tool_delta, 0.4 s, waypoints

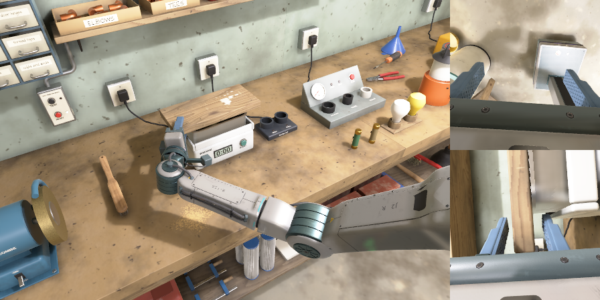R -167 548 762, 3 0 100, 0 100 0, 46. L -173 396 -250, 0 100 0, 29 0 96, 110. Camera 703, -4 64 76, 100 6 0

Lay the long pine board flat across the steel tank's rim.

R500500438 L500500500500500500500
